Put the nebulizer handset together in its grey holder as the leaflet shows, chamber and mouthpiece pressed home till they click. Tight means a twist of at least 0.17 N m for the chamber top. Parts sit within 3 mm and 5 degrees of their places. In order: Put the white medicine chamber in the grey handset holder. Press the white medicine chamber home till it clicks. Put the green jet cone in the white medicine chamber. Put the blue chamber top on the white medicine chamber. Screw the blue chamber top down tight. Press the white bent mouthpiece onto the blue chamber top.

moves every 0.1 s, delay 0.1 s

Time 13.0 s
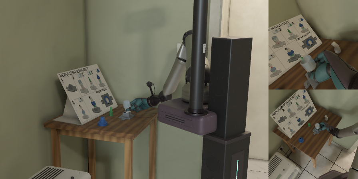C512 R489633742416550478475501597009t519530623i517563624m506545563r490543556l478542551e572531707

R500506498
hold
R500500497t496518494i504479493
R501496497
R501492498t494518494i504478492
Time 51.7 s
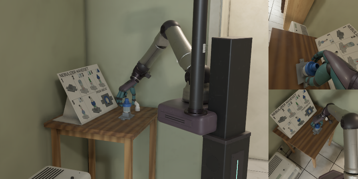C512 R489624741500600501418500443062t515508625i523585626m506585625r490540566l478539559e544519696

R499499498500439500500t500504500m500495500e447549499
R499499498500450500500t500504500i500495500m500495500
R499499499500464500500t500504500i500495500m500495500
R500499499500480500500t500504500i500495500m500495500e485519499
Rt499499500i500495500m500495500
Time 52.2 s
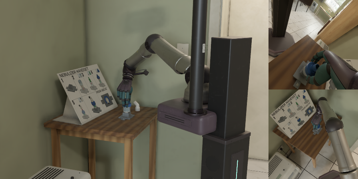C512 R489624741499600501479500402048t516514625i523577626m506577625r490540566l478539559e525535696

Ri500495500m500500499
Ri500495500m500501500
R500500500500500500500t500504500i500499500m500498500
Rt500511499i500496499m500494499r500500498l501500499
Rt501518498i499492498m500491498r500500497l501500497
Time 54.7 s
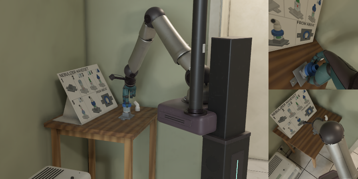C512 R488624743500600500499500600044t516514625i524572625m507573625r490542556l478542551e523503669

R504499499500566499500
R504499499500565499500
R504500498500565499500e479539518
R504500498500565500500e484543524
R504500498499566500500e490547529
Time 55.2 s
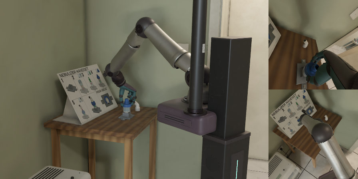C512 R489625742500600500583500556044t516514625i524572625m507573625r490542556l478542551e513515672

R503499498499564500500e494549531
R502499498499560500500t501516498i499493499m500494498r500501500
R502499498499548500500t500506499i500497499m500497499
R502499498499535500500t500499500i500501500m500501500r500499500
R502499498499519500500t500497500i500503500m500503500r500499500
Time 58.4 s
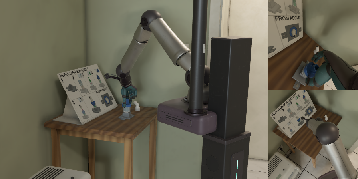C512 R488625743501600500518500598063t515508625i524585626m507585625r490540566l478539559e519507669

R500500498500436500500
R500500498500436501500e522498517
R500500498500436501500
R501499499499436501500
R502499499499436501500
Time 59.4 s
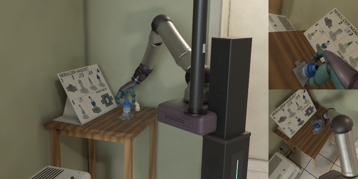C512 R487625741500600501401500483063t515508625i524585626m507585625r490540566l478539559e532512686

R503500499499437500500t500504500i500495500m500495500
R503500499499439500500e490546522
R503500499500447500500t500504500m500495500
R503500500500460500500t500504500i500495500m500495500
R502500500500475500500t500504500i500495500m500495500
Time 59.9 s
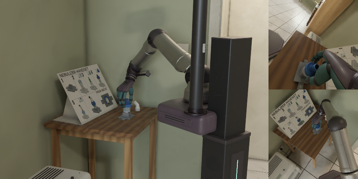C512 R488625741499600501456500410053t515512625i524580626m507579626r490540566l478539559e527531695

Rt500504500i500495500m500495500
R500499499500495500500t499498500i500495500m500495500
Ri500494500m500499500
Ri500494500
Rt500505499i500498499m500498499
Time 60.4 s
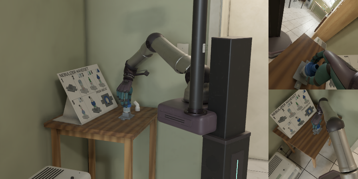C512 R488625741499600500467500406048t515511625i524573626m507575626r490540566l478539559e526534696

R501500500500504500500t501512499i499496499m500494499r500501498l501500499
R501500500500511500500t501518498i499493498m499491498r500500497l501500497
R501499500500523500500t501517498i499491499
R500499500500538500500t501517497i499490498m499491497r500500497
R499499500500551500500r500500497l501500498e515465489
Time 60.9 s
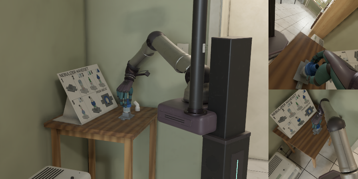C512 R488625741500600500451500413044t515514624i524573625m506574625r490540563l479539557e527532696

R499499501500560500500t501517498l501501498
R500499501500564500500r500500497l500501498
R500499501501565500500m500492498l500500498
R501499502501565500500
R501499502501565500500r500501498l500501498e501467472
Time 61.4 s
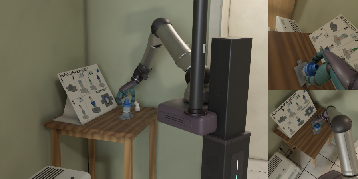C512 R487625741501600500401501485044t515514624i524572625m506573625r490540559l479540553e532515688

R501499502501565500500
R502499502501565500500
R502499502501565499500r500501498l500501499
R503499501501565499500
R503499501501565499500e474498475
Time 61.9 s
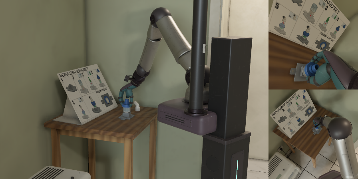C512 R487625742501600499433501574044t515513625i524572625m506573625r490541557l478541552e530504676

R503499500501566499500r499501499
R504499500501566499500
R504500500501566499500e476517497
R504499499500564499500
R504499499500562499500
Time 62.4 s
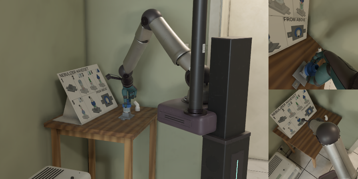C512 R488625743500600500534500594044t515513625i524572625m506573625r490542556l478542551e518507669

R503499498500556499500
R503499498500548499500
R503499498500541499500
R503500498499536499500
R503500498499533499500t506517498r500501500e495525516
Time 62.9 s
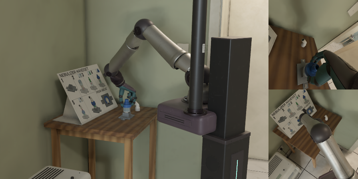C512 R489625742500600500585500552044t511514624i525572625m506573625r490542556l478542551e511517672

R503500498499530500500
R503499498500526500500t508518498
R502499499500520500500t510518498
R502499499500513500500
R502499499500507500500t513518498i497491499
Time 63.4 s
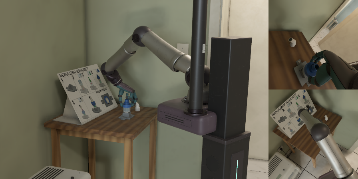C512 R489625742500600499599500516043t509514624i526572625m506573625r490543556l478542551e509525677

hold
Rt514518498i496491498
hold
R501500500
hold
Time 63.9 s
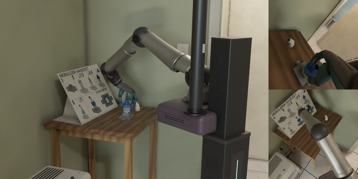C512 R489625741500600499599500513043t511514624i524573625m506572625r490543556l478542551e509526678

hold
R501499501t507510499i499494499m500496499
Rt501501500i500499500m500499500
Rt500498500i500502500m500502500
Rt500496500i500504500m500504500
R501500500500501500500t502496500i500508500m500508500r500499502l500499501
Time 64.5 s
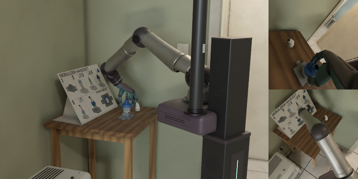C512 R489625742500600499599500513047t510512624i524574626m506573625r490543556l478542551e509526678

Rt503497500m500508500r500497503l501498503
Rt504502500i500504500m500505500r500498506l501498505
Rr500500504
R501496500t502498500i500505500m500505500r500500503
R501491500r500500502l500500502
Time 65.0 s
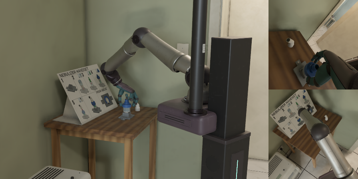C512 R489625742500600499599500512055t514511624i524581626m506581625r490541562l479539556e509527678

R501482500r500500502
R502472499r500500502l500500502
R502468499r500500502l500500502
R501471500r500500502
R501480500
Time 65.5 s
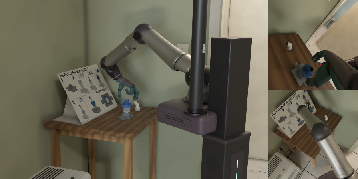C512 R489616742500600499599500512064t515507624i524586626m506586625r490541565l478539559e511522676

R501489500r500499501
hold
hold
hold
R504501506t500506500i500496500m500495500
R508504513
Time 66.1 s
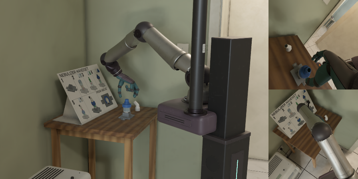C512 R489612742500600499599500512064t515507624i524586626m506586625r490540566l478539559e512520675

R515509528500499500500i500496500m500495500
R522514540500498500500t500503500i500499500m500499500
R527518552500497501500t500508500i500496500m500497500r500501498l501500499
R530521557501497501500t500502500i500498500m500499500r500501500l501500500
R528523554501497501500t500499500i500499500r500500501
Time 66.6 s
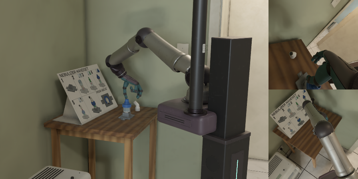C512 R496617757500600499599500514049t515516624i524580626m506580625r490540565l479539559e513527682

R525524546501497501500m500501500l500500501
R517521531
R511517518501498500500
hold
R502504502
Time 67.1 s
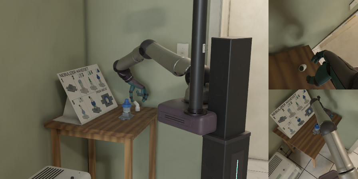C512 R504627773500600499598500518051t515514624i524580626m506580625r490540566l479539560e517542693

R501500500
hold
hold
R500502500
R500505502
R500512504
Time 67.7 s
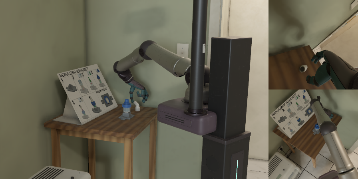C512 R504628774500600500598500518052t515514624i524580626m506580625r490540566l479539560e517544694

R499516505
R499520506
R499522506
R500521506
R500517505t500505500i500495500m500495500
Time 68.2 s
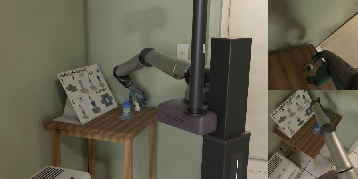C512 R503637777500600500598500518052t515514624i524580626m506580625r490540566l479539560e518555696

R500511503
R500507501t500505500i500495500m500495500
Rt500504500i500494500m500495500
R501501500t500504500i500494500m500495500
Rt500504500i500494500m500495500
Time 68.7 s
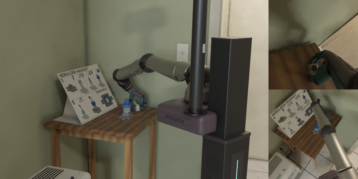C512 R503640778500600500598500518037t515520624i524571626m506572625r490540566l479539560e518560697

Rt500504500i500494500m500495500
Rt500504500i500494500m500495500
Rt500504500i500494500m500495500
Rt500504500i500494500m500495500
Rt500505500i500494500m500495500
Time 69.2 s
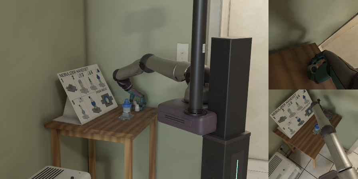C512 R503640778500600500598500518024t515525625i524563626m506565625r490540566l479539560e518560697

Rt500501500i500498500m500499500
Rt501513497i499493498m500495498r500500498l500500499
Rt502525492i498488495m500490495r500500497l500500497
R501500498t503533487i497483493m499486493l501500497
Rr500500497
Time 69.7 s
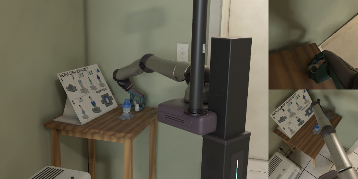C512 R503640778500600500598500518020t515527624i524561626m506563625r490540564l479539557e518560697

Rt504532487i497482493m499484493r500500497l501501498
Rl500500498
Rr500500497l500500498
Rr500500497l500500498
hold
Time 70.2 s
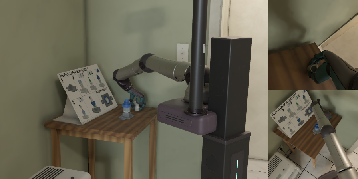C512 R503640778500600500598500518019t515528624i526561626m506563625r490540560l479540554e518560697

R500498499501499500500r500501497l500501498
R500495499501496500500
R500491498500490500500
R500486497500482501500i495482493r500501499l500501499e497458492
R500483495500475500500e499447487
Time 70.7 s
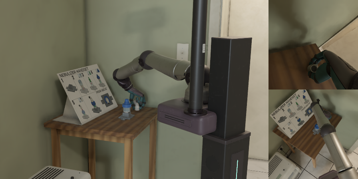C512 R503639778500600500597500525019t515528624i526561626m506563625r490541557l478541552e517556696

R498482492500470500500
R497482490500468500500r499501499
R496483490500467500500
R496483489501466500500
R497483489501466500500
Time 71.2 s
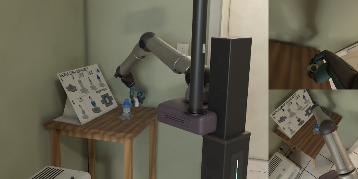C512 R502632774500600500576500565019t516528624i524561626m505563625r490542556l478542551e518533690

R497483489500466500500
R497484489500467500500
R496485488500467500500
R496486487500467500500e521472492
R495486486500467501500e524474495
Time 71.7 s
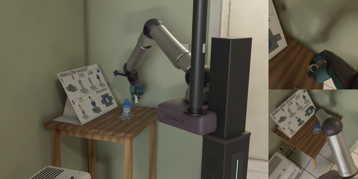C512 R500625770500600500534499594019t516528624i524561626m505563625r490542556l478542551e522517683

R496486486500467501500e527477497
R495486486500467501500e530479500
R495487487500467500500e537482505
R495487487500467500500e545486510
R496487486500466500500e555490515
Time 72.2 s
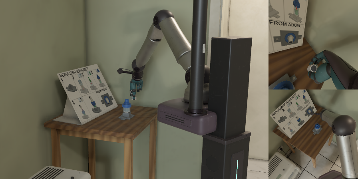C512 R497619763500600500480500598019t516528624i524561626m505563625r490542556l478542551e538505682

R496487486500466501500e565497520
R495487486500466501500e573505524
R495489486500467501500e578516528
R494489485500467501500e579527529
R495489485500467501500e576537528
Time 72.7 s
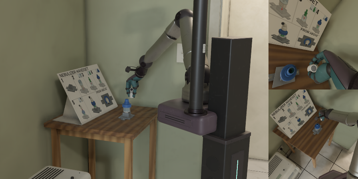C512 R495615758500600501438500579019t516528624i524561626m505563625r490542556l478542551e560505690

R494489485500467501500e569545525
R494489484499467501500
R494490484499467500500
R495491484499466500500
R494493483500466501500
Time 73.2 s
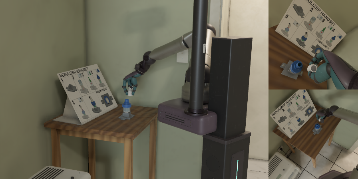C512 R492610750500600501406500535019t516528624i524561626m505563625r490542556l478542551e590526702

R494496483500466501500
R494498483500466501500
R494502483500467500500t502532488m500485494r500501499l500500499e497538513
R494504485500469500500e491533512
R495506488500475500500e489527510
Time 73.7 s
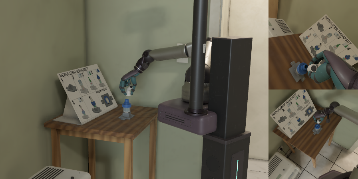C512 R489610744499600501400499490019t515528624i524561626m506563625r490542556l478542551e593541706

R497505493500482500500
R499504496500489500500
hold
hold
hold
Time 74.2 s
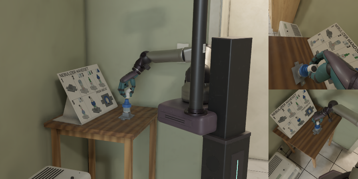C512 R489612742499600501405499469020t515528624i524561626m506563625r490543555l478542550e590548709

R499502498499497500500
R499503497499495500500
R499504497498494500500
R499503497499495500500
R500502498
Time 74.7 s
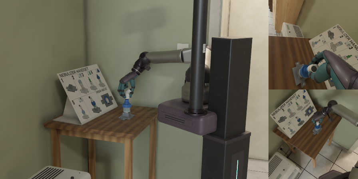C512 R488613741499600499407498464020t515528624i524561626m506563625r490543555l478542550e589550710

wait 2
R500500499
R500501499
R500502499
R500503499
R500504499
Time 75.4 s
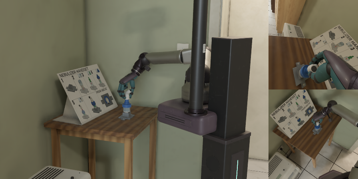C512 R488614741499600499407498462020t515528624i524561626m506563625r490543555l478542550e588551710

R500505498
R501506499t504532487i496481492
R500507498
R500507499500501500500
R500506499
